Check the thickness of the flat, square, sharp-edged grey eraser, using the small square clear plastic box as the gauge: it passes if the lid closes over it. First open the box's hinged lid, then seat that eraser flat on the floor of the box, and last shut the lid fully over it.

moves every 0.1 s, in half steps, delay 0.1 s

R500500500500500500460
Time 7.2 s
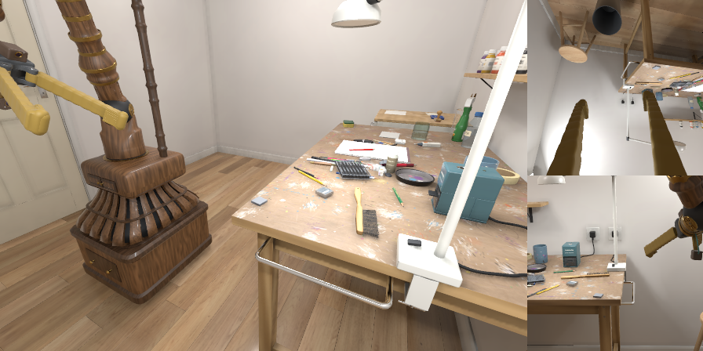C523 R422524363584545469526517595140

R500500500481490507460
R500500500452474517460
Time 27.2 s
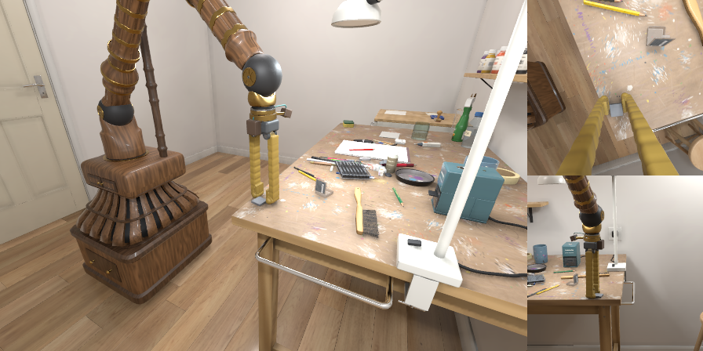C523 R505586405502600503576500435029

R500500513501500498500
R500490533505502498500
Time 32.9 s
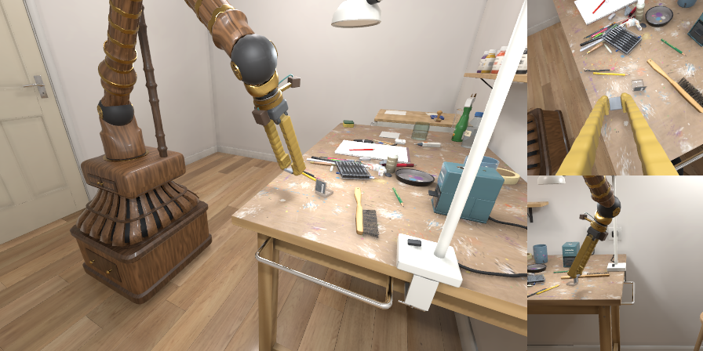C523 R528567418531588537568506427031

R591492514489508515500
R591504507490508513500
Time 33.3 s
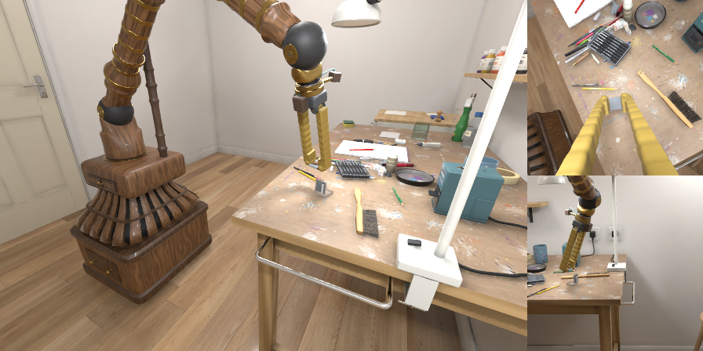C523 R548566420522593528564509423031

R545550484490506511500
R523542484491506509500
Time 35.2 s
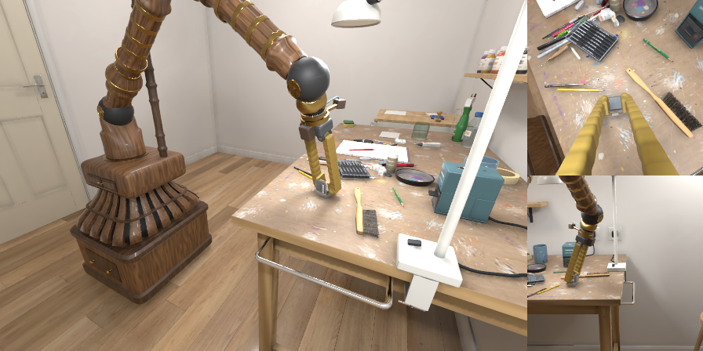C523 R553582413531591526563501423031

hold
hold
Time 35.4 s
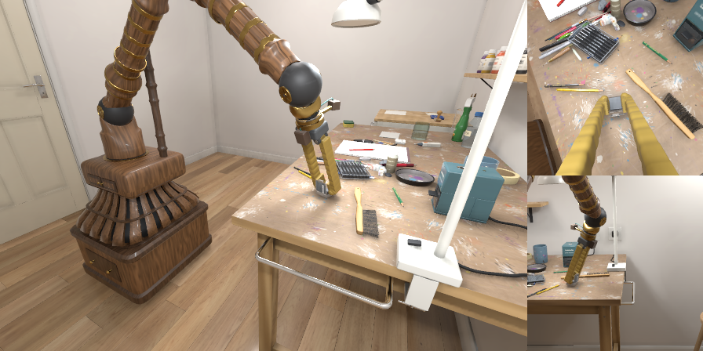C523 R553582414534590527563499423031

hold
hold
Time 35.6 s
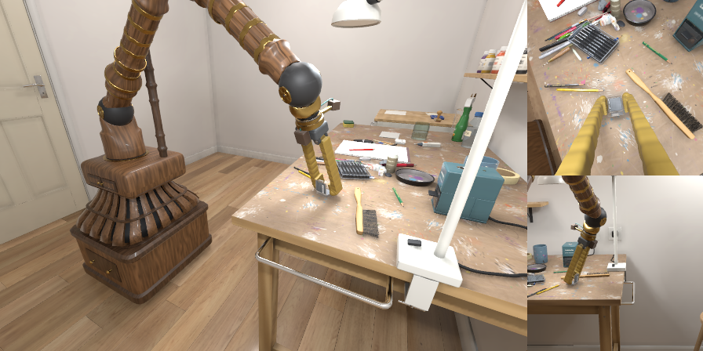C523 R553582413534590528563499423044

hold
R500496500499500502500
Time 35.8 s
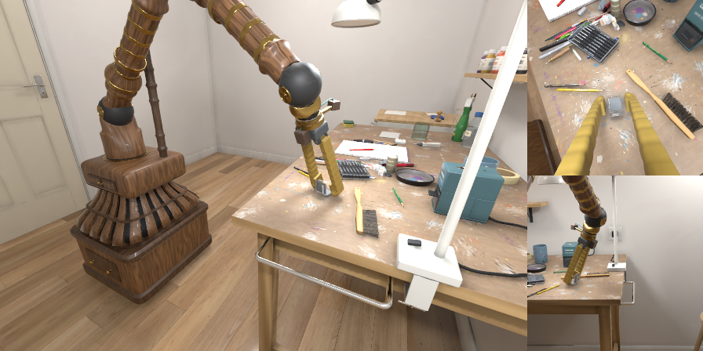C523 R553582413534590528563499423050

R503486504495500506500
R505472509490500511500
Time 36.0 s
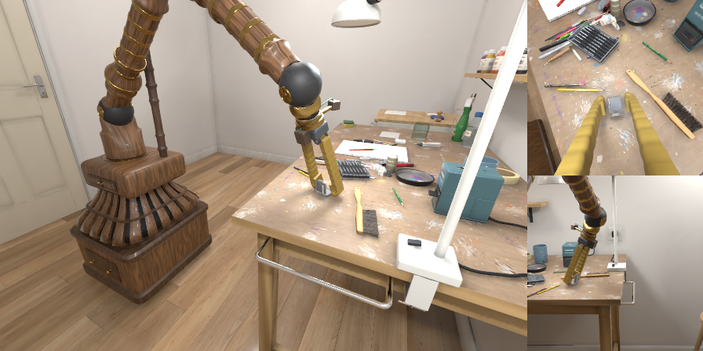C523 R553582413534590527563500423050

R508454511488500516500
R508446511487500518462
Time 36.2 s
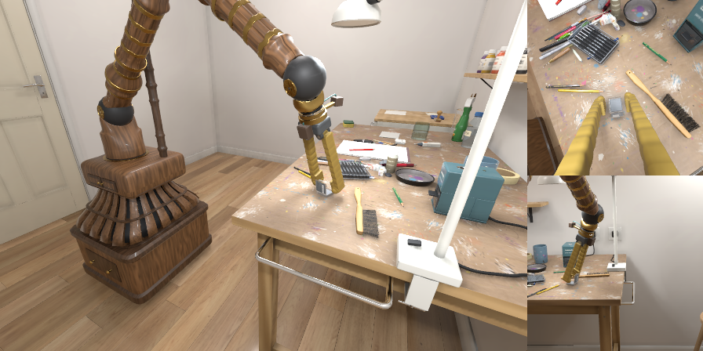C523 R553579414531592525563500423050

R506454505490500513500
R501472503494500508500
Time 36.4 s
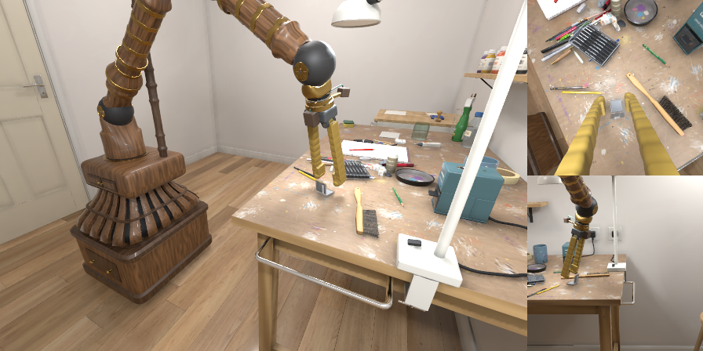C523 R554574415525595520563500423050

R500488500
hold
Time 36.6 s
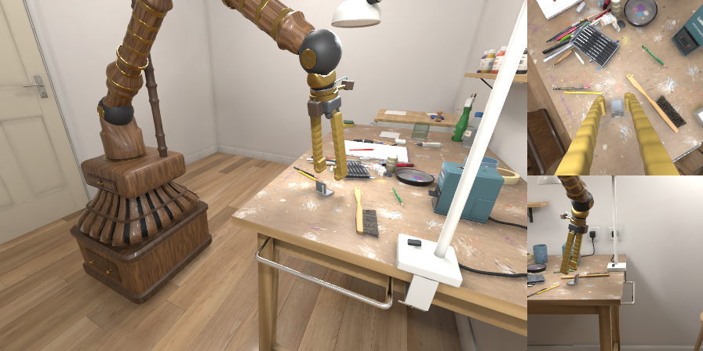C523 R555571416522596518563500423050

hold
hold
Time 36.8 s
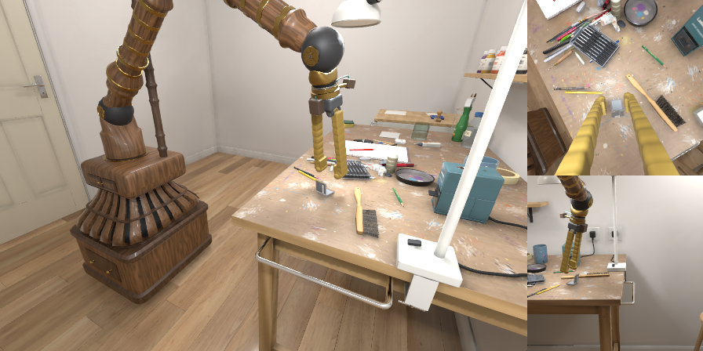C523 R555570416521596518563500423042

hold
hold
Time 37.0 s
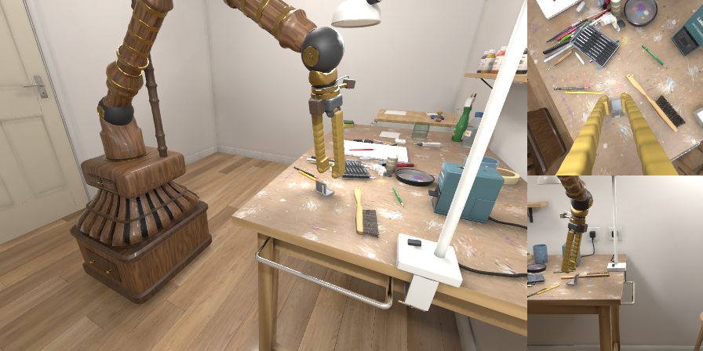C523 R555570416521596518563500423025

hold
hold
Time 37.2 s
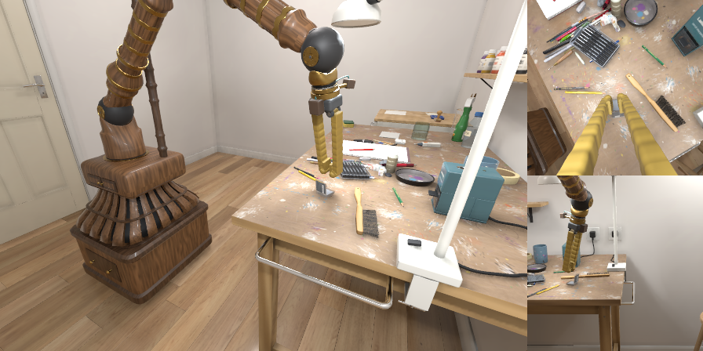C523 R555570416521596518563500423012

R483492485506500492500
R463486470512500484500
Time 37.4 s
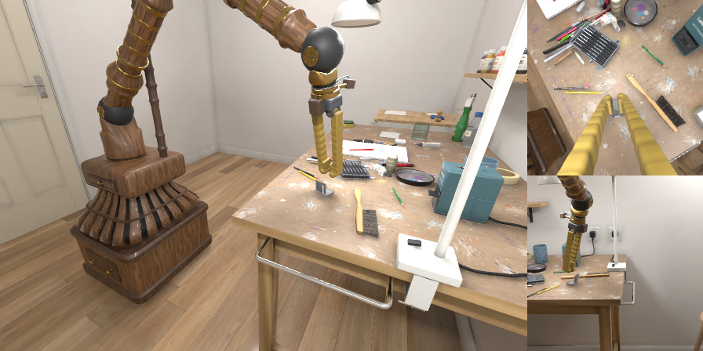C523 R555570415521596518563500423012

R446490455517500477500
R440504450520500476500
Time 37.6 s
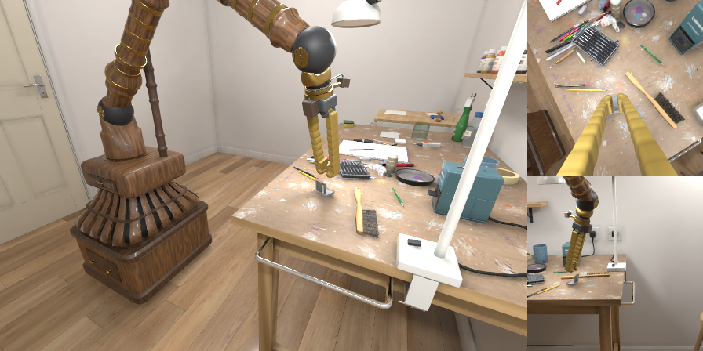C523 R551569412526594521563500423012

R448520456520500476500
R465534470519500478500
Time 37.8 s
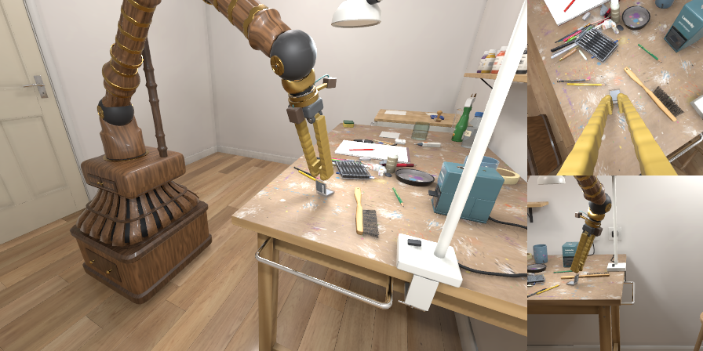C523 R545569407534590528563500423012

R487538490513500486500
R506530505506500492500
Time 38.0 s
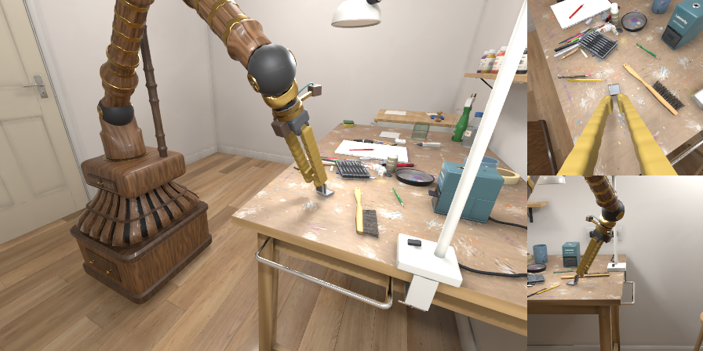C523 R541573404542584534563500423012

R523516522
R533506529
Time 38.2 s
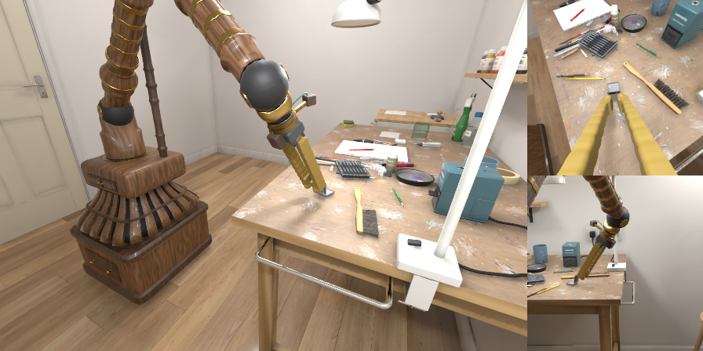C523 R541576404544582536563500423012

R538502531
R537502530
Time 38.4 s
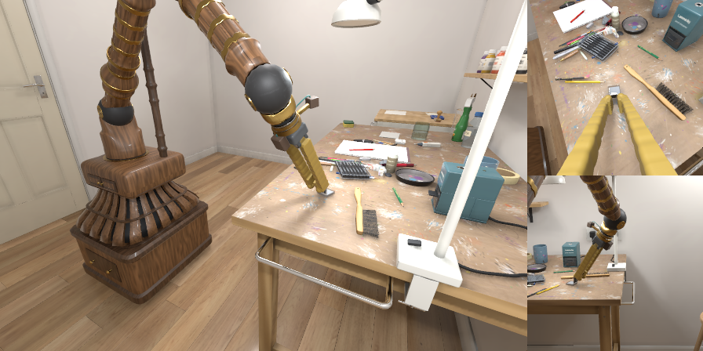C523 R545577407545582536563500423012

R535502530
R532504526
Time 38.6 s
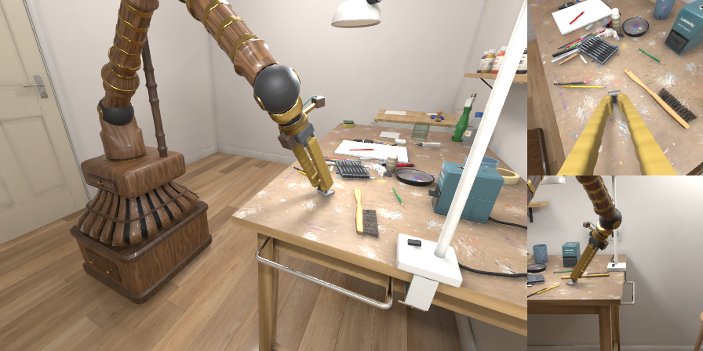C523 R549577410544582536563500423012

R528506524
R524508520
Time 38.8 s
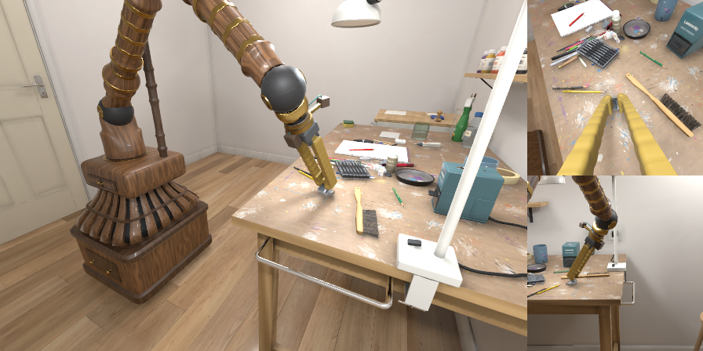C523 R552578413544582536563500423012

R516510512
R510512507
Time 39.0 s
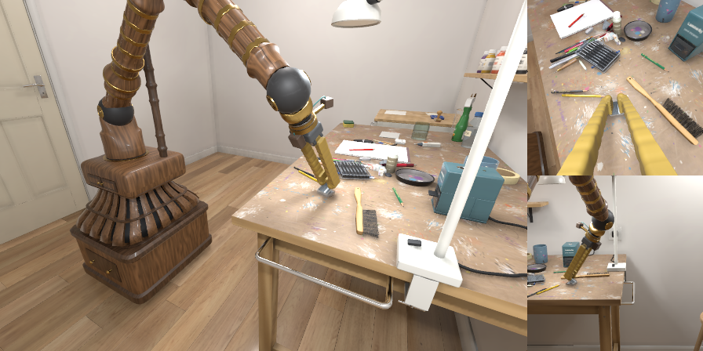C523 R555579415544582536563500423012

R506510505
R503508504
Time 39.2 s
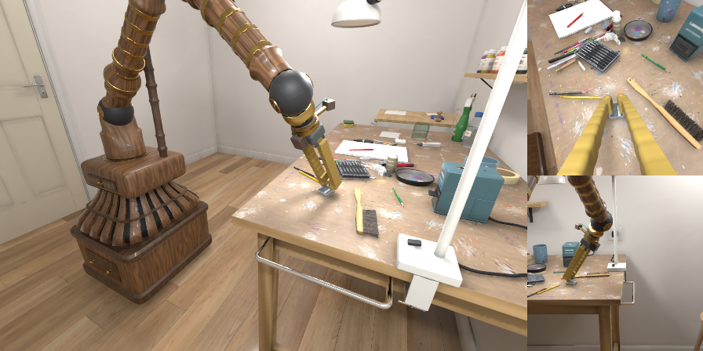C523 R556580416544582536563500423012

R501508503
R499508502
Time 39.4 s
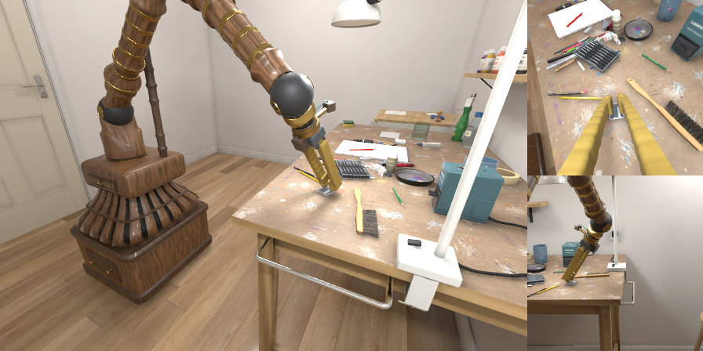C523 R556581417545582536563500423012

hold
hold
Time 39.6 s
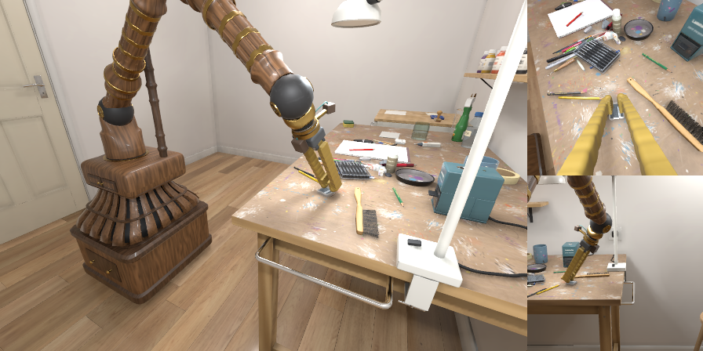C523 R556582417545582536563500423012

R496478498503498499540
R494450495504498495540
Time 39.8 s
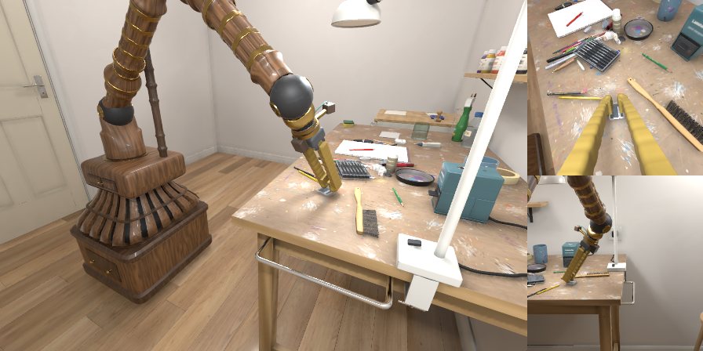C523 R556582417545582536563500423012

R488422488505500494540
R481414484505500494540
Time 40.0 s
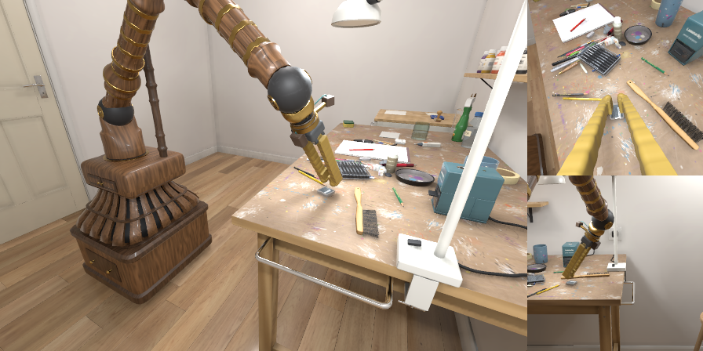C523 R556575416546580538564500423016

R482424487505500494540
R486444491505500494540
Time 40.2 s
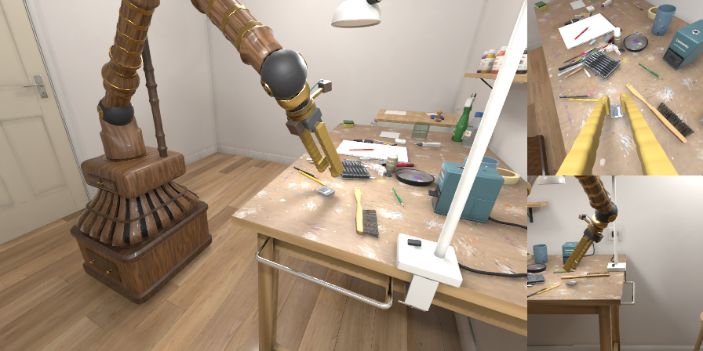C523 R553566414548578539564499423032

R494472495504500497534
hold
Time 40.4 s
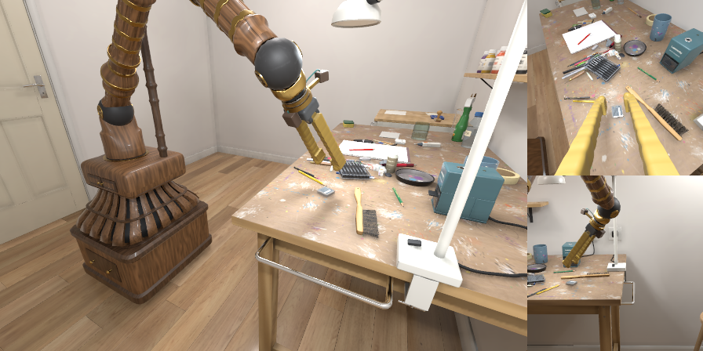C523 R552561413550577540563499423050

R500498500
hold
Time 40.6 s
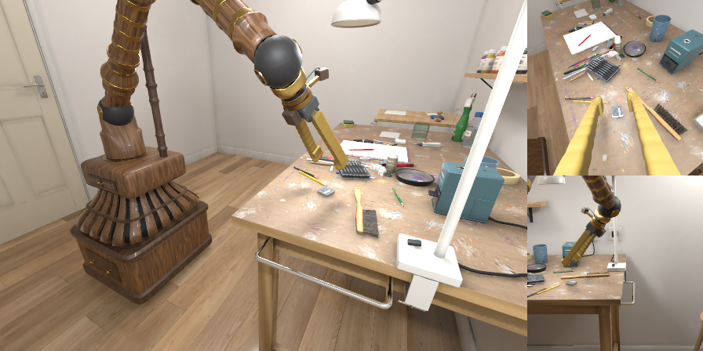C523 R552560413550577541563500423068

hold
hold
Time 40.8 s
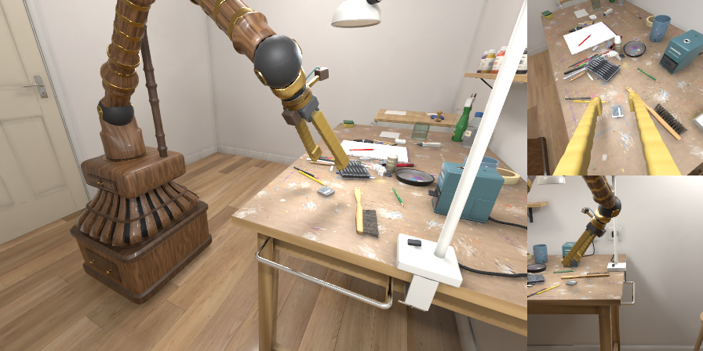C523 R552560413550577541563500423070

hold
hold
